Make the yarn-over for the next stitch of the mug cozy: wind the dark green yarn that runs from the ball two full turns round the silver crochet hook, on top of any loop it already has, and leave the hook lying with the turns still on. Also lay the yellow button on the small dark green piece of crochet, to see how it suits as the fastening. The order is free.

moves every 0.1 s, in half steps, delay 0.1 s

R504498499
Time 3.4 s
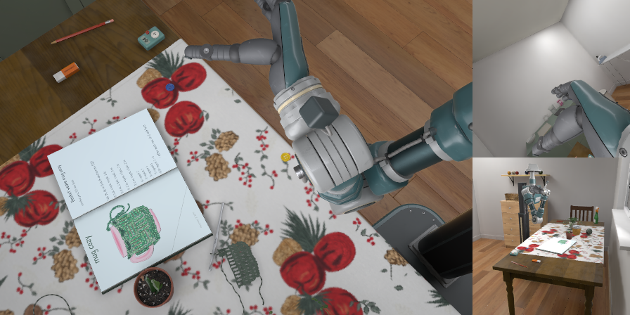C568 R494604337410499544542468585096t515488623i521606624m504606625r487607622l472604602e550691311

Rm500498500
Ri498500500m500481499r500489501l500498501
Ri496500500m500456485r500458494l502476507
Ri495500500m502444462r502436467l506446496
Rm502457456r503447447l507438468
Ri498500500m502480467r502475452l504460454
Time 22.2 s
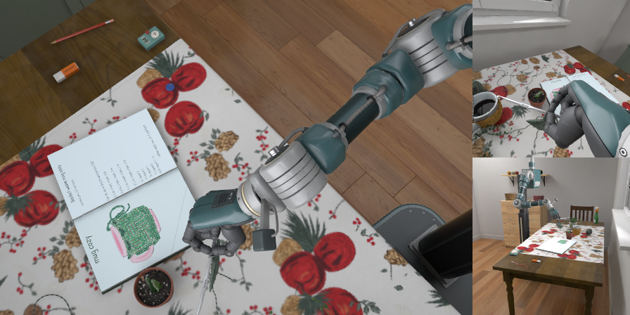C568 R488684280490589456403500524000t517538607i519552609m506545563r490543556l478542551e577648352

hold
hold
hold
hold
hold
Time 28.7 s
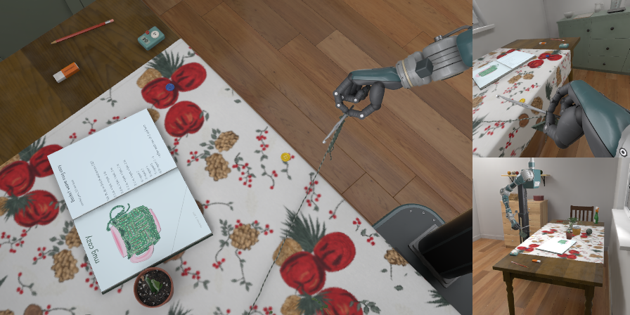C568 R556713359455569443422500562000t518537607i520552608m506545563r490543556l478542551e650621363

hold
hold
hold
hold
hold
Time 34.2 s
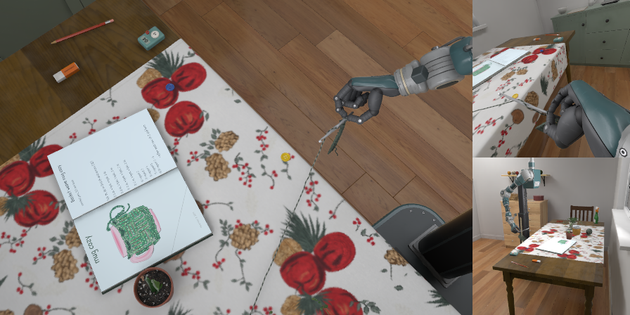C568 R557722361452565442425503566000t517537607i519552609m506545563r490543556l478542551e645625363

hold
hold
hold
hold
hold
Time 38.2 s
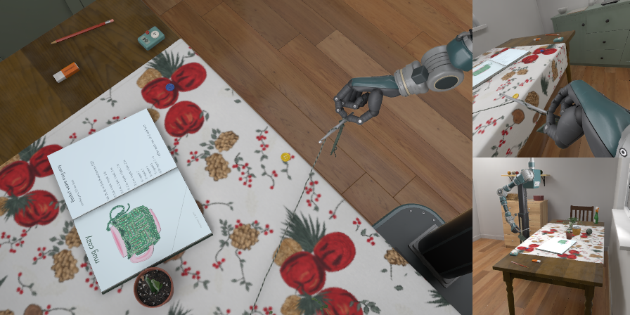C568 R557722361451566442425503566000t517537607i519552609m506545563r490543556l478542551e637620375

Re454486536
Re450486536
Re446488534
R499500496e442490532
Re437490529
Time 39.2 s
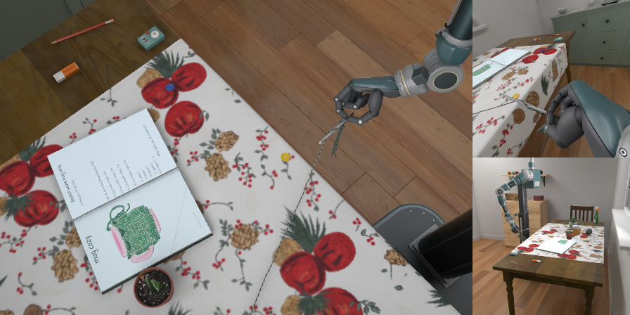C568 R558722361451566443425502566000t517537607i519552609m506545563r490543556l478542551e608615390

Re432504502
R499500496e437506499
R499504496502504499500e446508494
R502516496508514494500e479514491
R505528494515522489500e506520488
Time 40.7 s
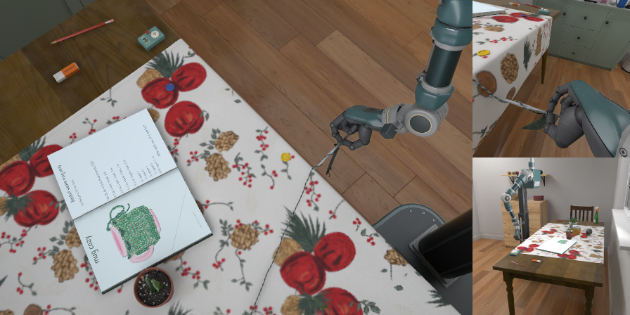C568 R560750360465590472438500578000t517537607i522552609m506545563r490543556l478542551e596631379

R504528485507478493500t501510494m500500499
R504520482503470498500t502509496i499493496
R506510481500466500500
R505504479500466500500i500493496
R504502478500466500500t503509495e480500500
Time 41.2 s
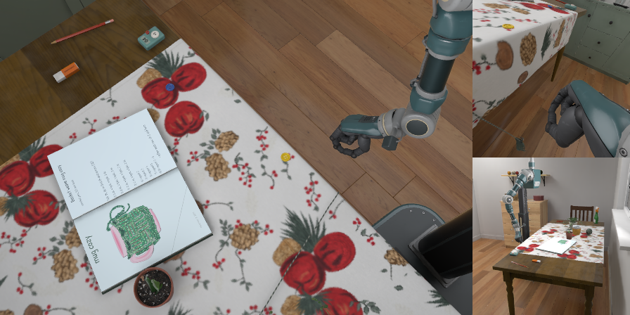C568 R562756356476592469420500560000t516540606i519549607m506545562r490543556l478542551e594635375

R505502476500466500500e477500499
R505500476500466500500
R505500476498466501500t503505498i501497498m500501498r500501498l500501498
R504502475500466503500t502501499i500500499m500501500r500500499l501500500
R502500476501466502500m500499503r500499502l501499502
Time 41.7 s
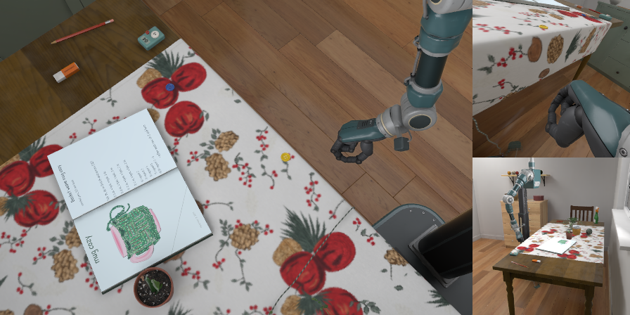C568 R564756350487592462405500533000t516540606i520550607m506545561r490543555l478542550e589635375

R504494475500466500500i500500499m500499505r500499504l501498503
R506486474496468501500m500499505r500499504l501499503
R507478473484478502500
R508468474474486502500l500500502
R510460473468488501500r500499501
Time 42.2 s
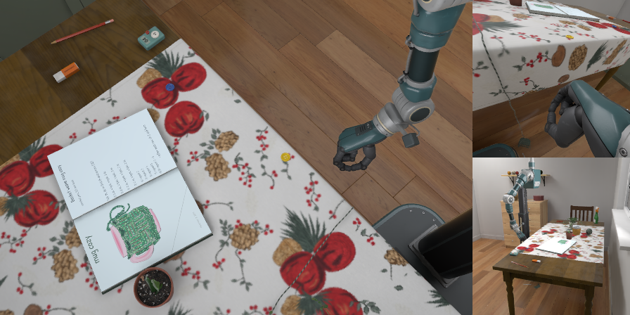C568 R565753343497589454400500507000t517540606i520551607m506544567r490542559l479541554e584634376

R510456470467488502500m500500501
R507454473468490504500
R506452478470492502500
R505448486474500502500
R503444493481510501500
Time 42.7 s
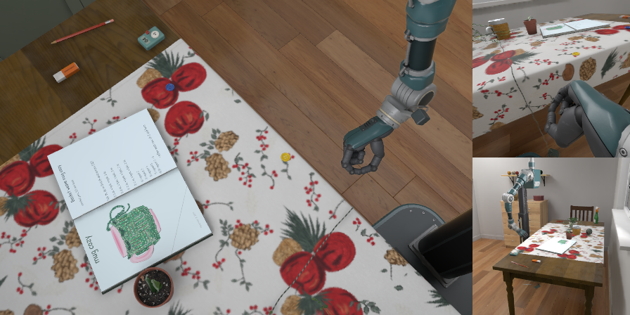C568 R567740336501572431400499498000t517540606i520551607m506544568r490541560l478541555e581631378

R498440501488520501500e493468525
R496438508491524501500e494464526
R495440511494526502500e497464527
R494440512494526502500
R491442514493528500500
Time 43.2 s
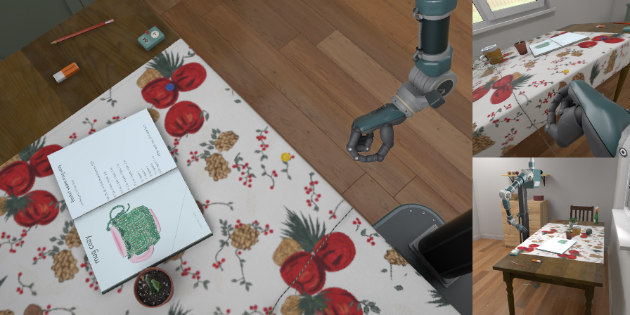C568 R566724337485565426402498518000t517540606i520551607m506544568r490541560l478541555e579622385

R486446518496528501500
R480450517502530499500
R477452516505532496500
R474456519508532494500
R471460521508532494500
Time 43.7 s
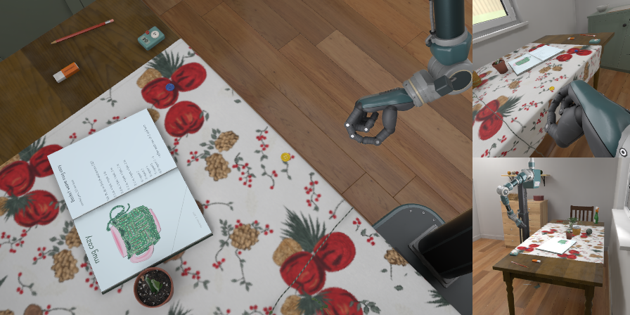C568 R561710342466566433410499544000t517540606i520551607m506544568r490541560l478541555e578611391

R470460520508532494500
R473464517508530497500
R484478509506518498500
R496494501502506499500
R499500498
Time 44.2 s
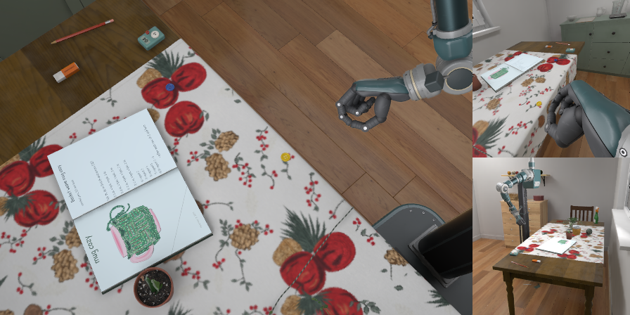C568 R554702347455572447423499563000t517540606i520551607m506544568r490541560l478541555e573604393

hold
R503500498500496500500
R514500499503484500500
R524498502503472500500
R528498504503466500500
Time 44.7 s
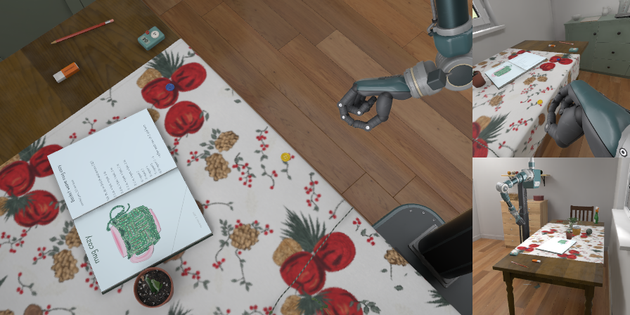C568 R556702348459572444418498557000t517540606i520551607m506544568r490541560l478541555e573603393

R528498504503464500500
R530498503503464500500
R528498502503464500500
R528498502502466499500
R527498503502466499500
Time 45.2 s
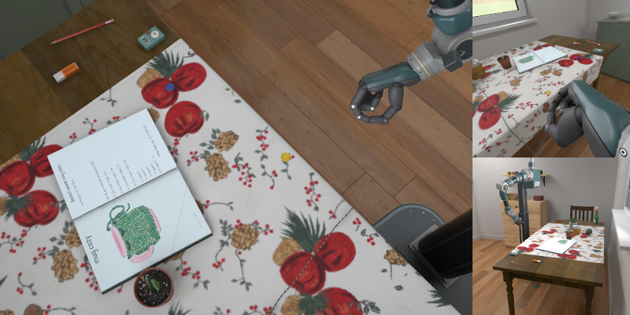C568 R564702349479573435404498528000t517540606i520551607m506544568r490541560l478541555e570599394

R527498503503464500500
R527498500503464500500
R527498500503466500500
R526498501503466500500
R527498500503464500500
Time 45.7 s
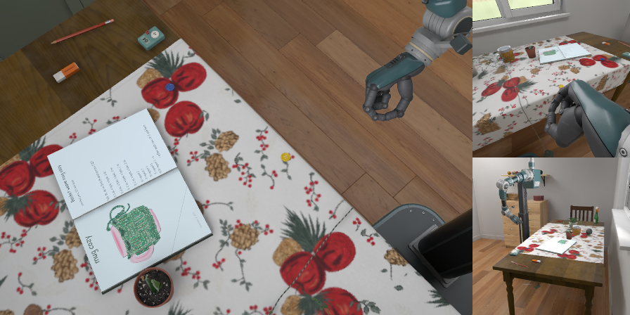C568 R573701350501574433400498496000t517540606i520551607m506544568r490541560l478541555e566596393

R527498500503464500500
R527498500503466500500
R526498498503466500500
R527498500504464499500
R527498500504464499500
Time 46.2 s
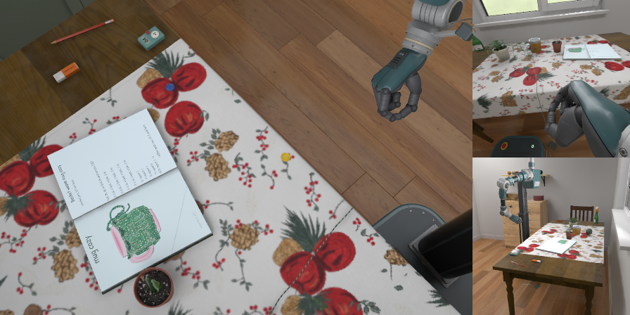C568 R581701350522576439407498464000t517540606i520551607m506544568r490541560l478541555e563594393

R527498500503466500500
R524498500502470499500
R514498499502480499500
hold
R500500497
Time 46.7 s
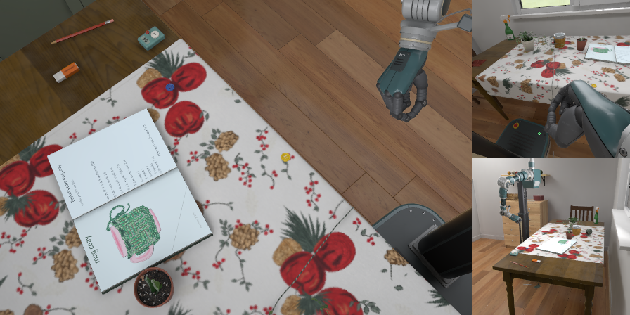C568 R587701351537577448419500442000t517540606i520551607m506544568r490541560l478541555e560592392

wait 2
R500504497
R500510497e499514498
R500516497e496520498
R498522497e497526500
R500528497e500530500
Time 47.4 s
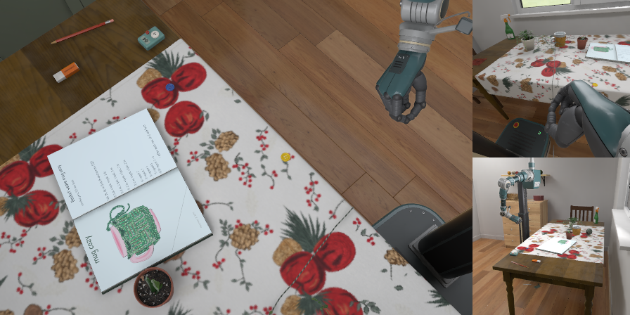C568 R587703351537577448419500442000t517540606i520551607m506544568r490541560l478541555e559594392

R502534499e500536500
R500540497e500542500
R500546497e502548499
R500548497e506550501
R500548497e506550501
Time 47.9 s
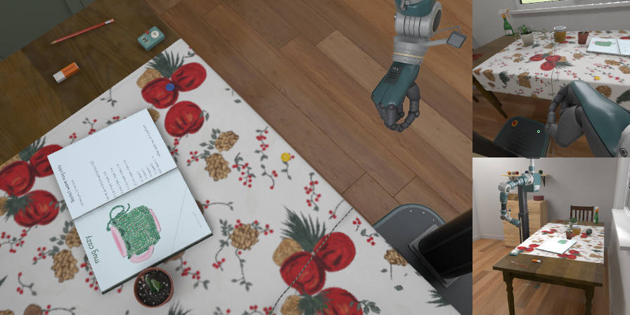C568 R587713351537577448419500442000t517540606i520551607m506544568r490541560l478541555e559604391

R502546499e503548500
R500542500e500544500
R499542498e500544500
R499542498e500544500
R500542497e500546500
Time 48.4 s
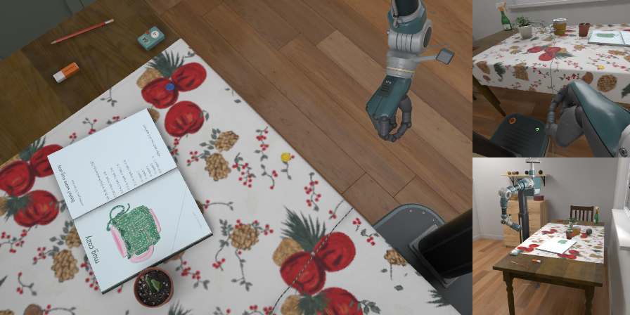C568 R587726351537577448419500442000t517540606i520551607m506544568r490541560l478541555e560617392

R502542499e500546500
R500544497e500546500
R499544498e500548500
R499546498e500548500
R500546500e502548499
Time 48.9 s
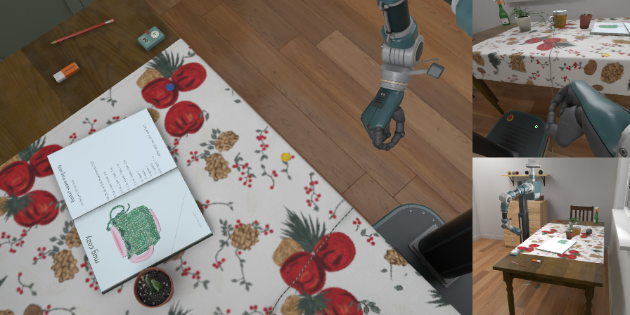C568 R587738351537577448419500442000t517540606i520551607m506544568r490541560l478541555e560629392

R502540499e502542499
R500532497e500536500
R500534497e500538500
R500538497e500540500
R499540498e500542500
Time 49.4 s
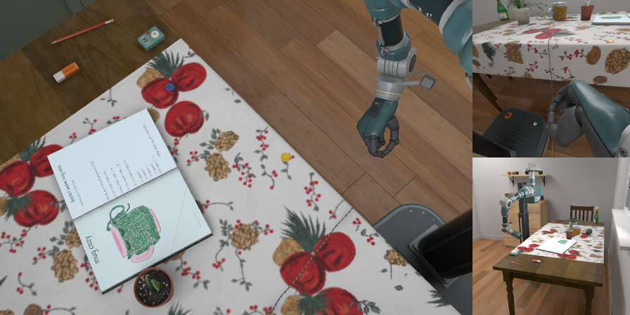C568 R587749351537577448419500442000t517540606i520551607m506544568r490541560l478541555e560639392

R500540497e500542500
R500538497e500542500
R502542499e503544500
R500542500e503544500
R499540498i500498499e500542500
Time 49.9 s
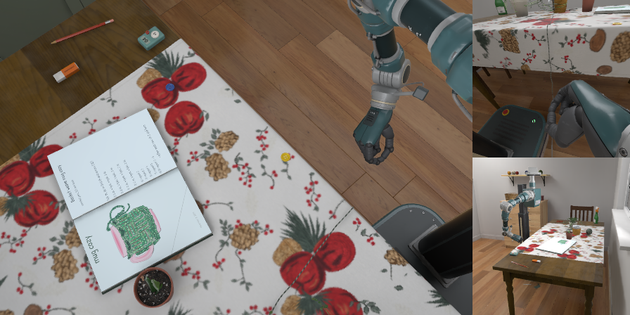C568 R587760351537577448419500442000t517540606i520551607m506544568r490541560l478541555e560650392

R499540498e500544500
R502540499e500544500
R502540499e500544500
R500542497e500544500
R499544498e502548499
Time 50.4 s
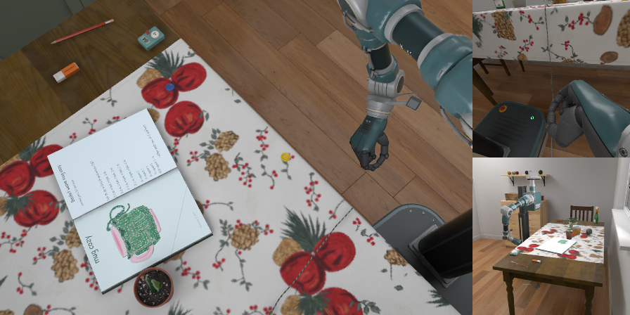C568 R587771351537577448419500442000t517540606i519551607m506544568r490541560l478541555e560662392

R500540500e502544499
R500536500e500538500
R500538497e501540502
R500540497e500544500
R502540499e500544500
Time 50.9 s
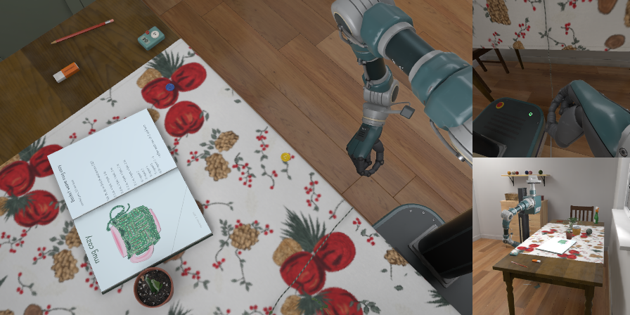C568 R587782351537577448419500442000t517540606i519551607m506544568r490541560l478541555e560673392

R499542498e500546500
R499544498e500546500
R499544498e500546500
R502540499e499544498
R502534499e499538498
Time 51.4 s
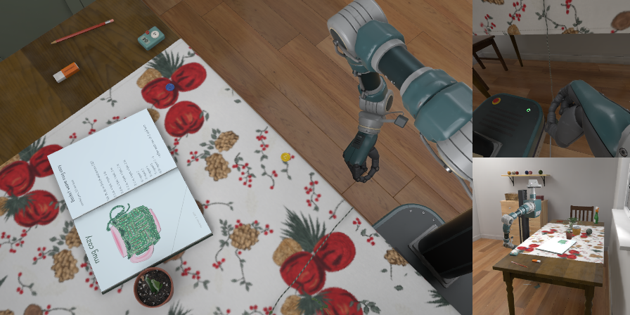C568 R587794351537577448419500442000t517540606i519551607m506544568r490541560l478541555e560684392

R499528498e497532500
R499522498i501499500e497526500
R500514497e498518501
R500506497e500510500
hold
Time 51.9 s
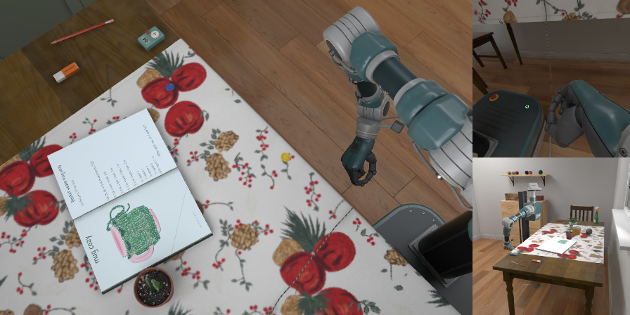C568 R587800351537577448419500442000t517540606i520551607m506544568r490541560l478541555e559691392

hold
hold
hold
R500502500
R500508500e503510500
R502514499i500498499e503518500
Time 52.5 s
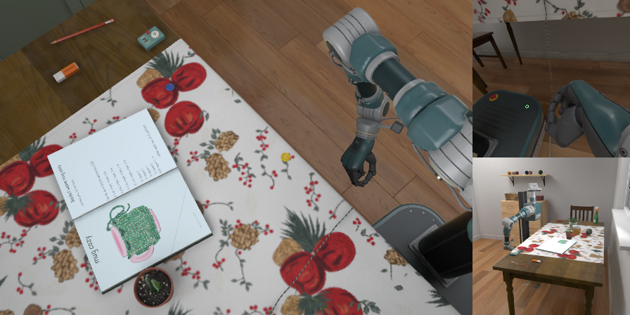C568 R587801351537577448419500442000t517540606i520551607m506544568r490541560l478541555e559692391

R500520497e501524502
R500526497e500530500
R502534499500500500500e500538500
R499542498e502544499
R500548500e506548501
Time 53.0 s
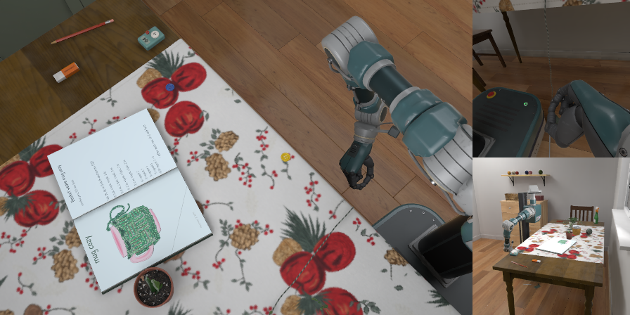C568 R587809351537577448419500442000t517540606i520551607m506544568r490541560l478541555e559698392

R500552500e508552501
R502550499e506550501
R500542500e500544500
R500540500e499544498
R500538500e500540500
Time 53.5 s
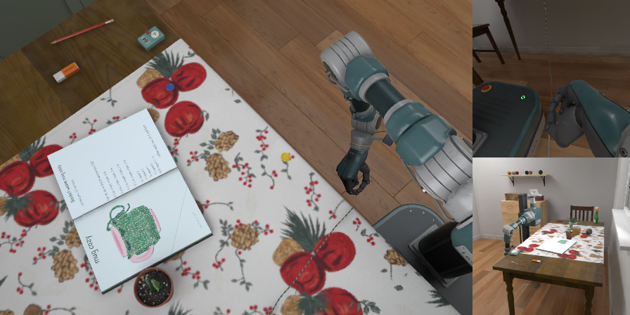C568 R587821351537577448419500442000t517540606i520551607m506544568r490541560l478541555e560711392

R500540497e501542502
R500542497e500544500
R500544500e500546500
R500544500i500499499e500546500
R500544500e500546500
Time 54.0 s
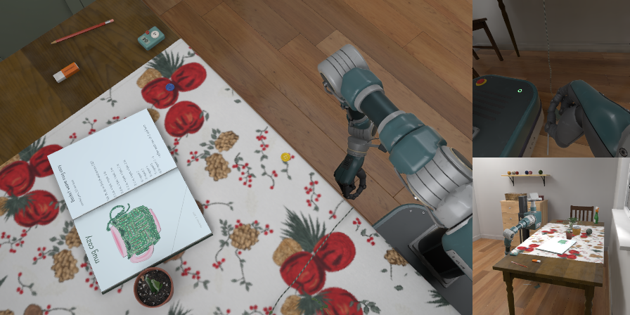C568 R587833351537577448419500442000t517540606i520551607m506544568r490541560l478541555e560722392

R500544500e502546499
R500540500e502542499
R500534497e500536500
R500534497e500538500
R499536498e501540502
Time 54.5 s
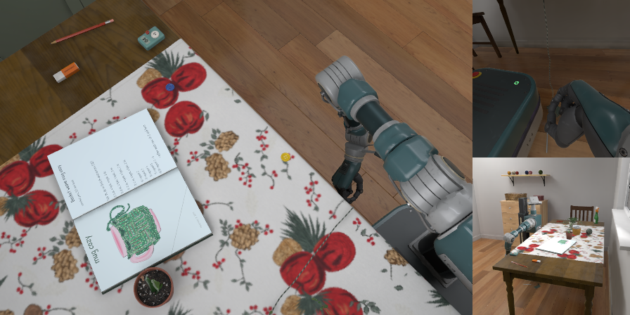C568 R587844351537577448419500442000t517540606i520551607m506544568r490541560l478541555e560734392

R499542498e503544500
R500540500e500542500
R500540500e500542500
R500540500e500542500
R502542499e503544500
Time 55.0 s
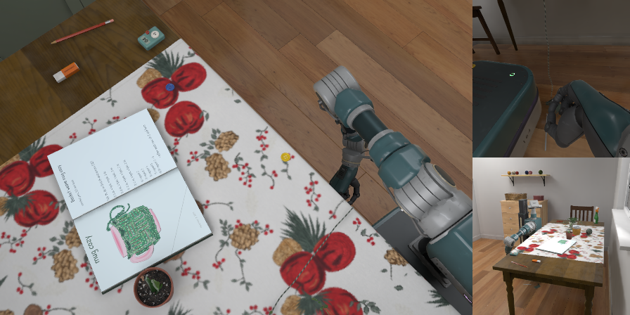C568 R587855351537577448419500442000t517540606i520551607m506544568r490541560l478541555e560744392

R502540499e502542499
R500536500e500538500
R499536498e500540500
R500536500e500540500
R500538500e500540500
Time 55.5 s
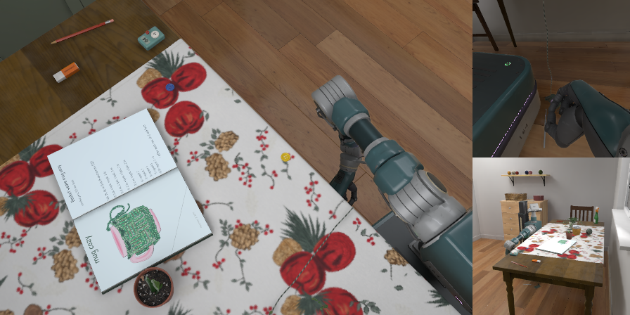C568 R587864351537577448419500442000t517540606i520551607m506544568r490541560l478541555e560755392

R500540500e500542500
R500542497e503544500
R499540498e503542500
R500540500e502542499
R500534500e500536500
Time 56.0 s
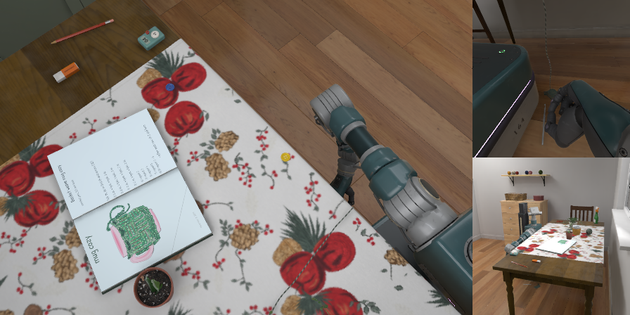C568 R587876351537577448419500442000t517540606i520551607m506544568r490541560l478541555e560766392

R500534500e500536500
R502536499e500538500
R500536500e500540500
R500534500e498538501
R500530500e494536499
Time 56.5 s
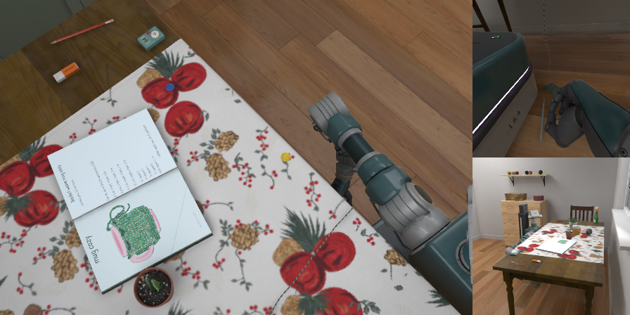C568 R587886351537577448419500442000t517540606i520551607m506544568r490541560l478541555e560776392

R500524500e494530499
R500518500e500520500
R499510498e503512500
hold
R502502499
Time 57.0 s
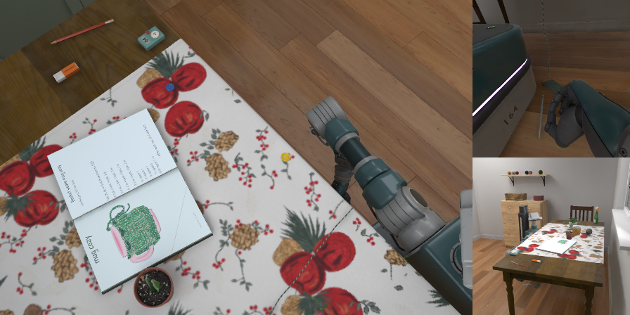C568 R587891351537577448419500442000t517540606i520551607m506544568r490541560l478541555e559782391

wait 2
R500500500
R502508499
R508528494499502498500
R515546489499504498500
R518552487499506498500
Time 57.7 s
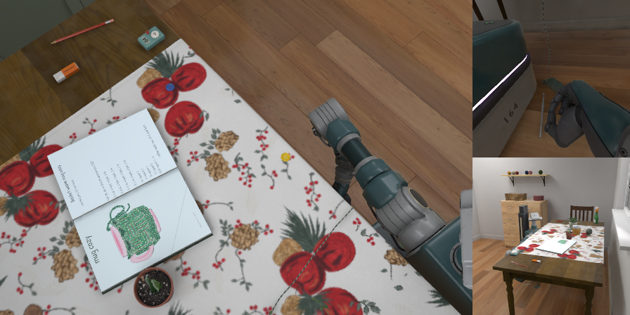C568 R588893350537576447418500442000t517540606i520551607m506544568r490541560l478541555e561784392

R515550487499506498500
R515548487497504500500
R515544487497504500500
R516540488
R513534488
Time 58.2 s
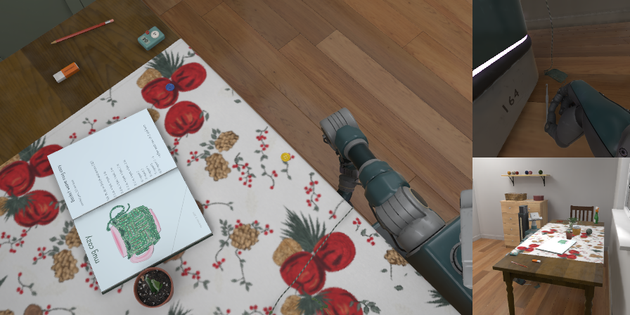C568 R592907347535574443416499446000t517540606i520551607m506544568r490541560l478541555e571797391

R511528487502500499500
R509524486
R509522486
R508518487
hold
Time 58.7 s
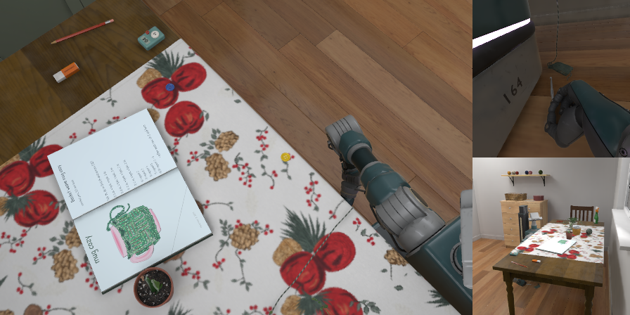C568 R595915343536574443415500447000t517540606i520551607m506544568r490541560l478541555e575804389

R502502499
hold
R500500500
hold
hold
R500500503
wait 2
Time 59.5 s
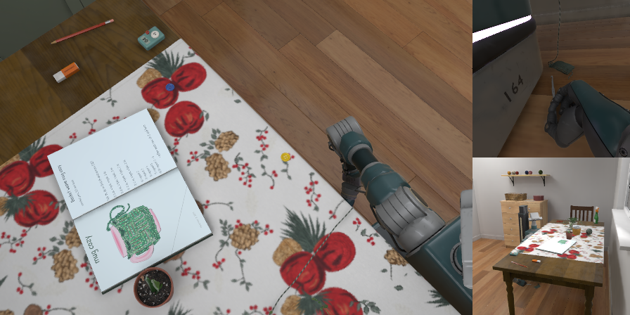C568 R596915343536574444416500446000t517540606i520551607m506544568r490541560l478541555e576805388

hold
R502502499
R502504496
R502508496
R504508495
R502498499
hold
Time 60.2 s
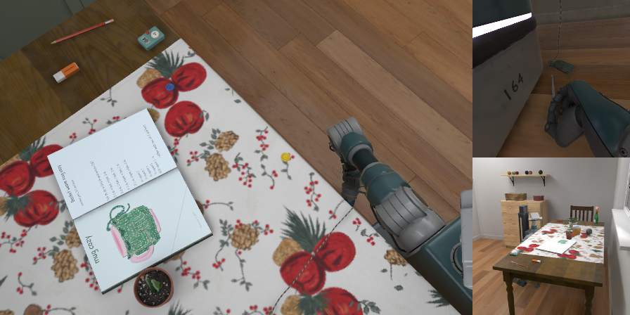C568 R596916343535575444415500447000t517540606i520551607m506544568r490541560l479540554e577806388

hold
hold
hold
hold
R499496498510500507500
R499494498521500515500
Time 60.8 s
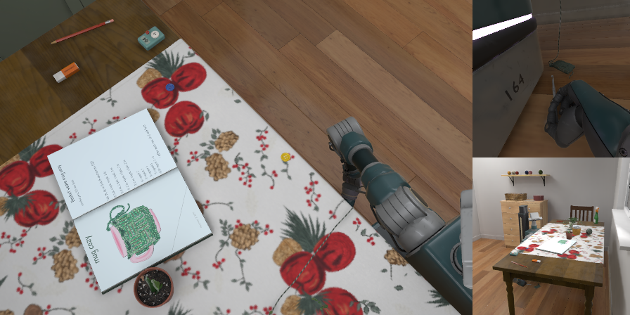C568 R596916343535575444416500447000t517540606i520551607m506544568r490541560l478541555e577806388

R500494500526500516500
R500494500525500514500
hold
hold
R500500500501500502500
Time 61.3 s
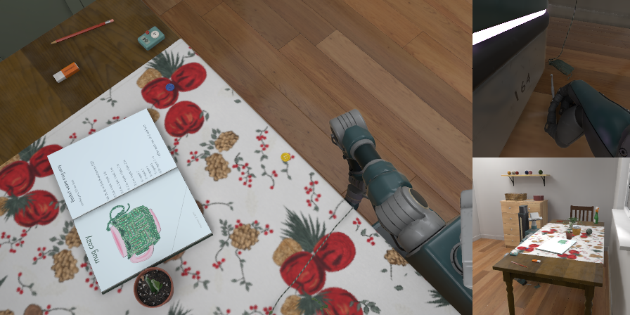C568 R596915343527587459416500446000t517540606i520551607m506544568r490541560l478541555e578800392

hold
hold
R499500498
R500504497
R502506496
R504508495
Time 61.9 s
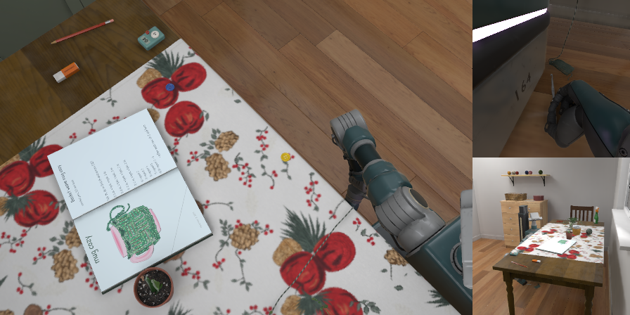C568 R596916343526587459416500446000t517540606i520551607m506544568r490541560l478541555e578800392

R502508496
R502508496
R502508499
R502508499
R500508497
